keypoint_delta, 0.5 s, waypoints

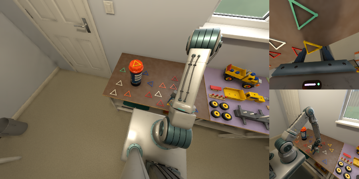R 330 754 274, -27 92 -28, 73 0 -68, 56. Base. Camera 1538, 0 87 49, 100 0 0

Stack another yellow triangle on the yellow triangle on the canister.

R378348597529498443545498509 B500500500
